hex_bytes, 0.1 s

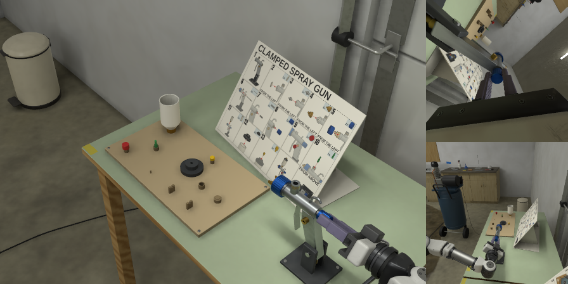R 236 863 751, -65 0 76, -63 -56 -54, 23. Base. Camera 1030, 0 65 76, 100 1 0

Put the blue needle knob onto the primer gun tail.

7FA7FD7FA8127EEAB2E04800800800
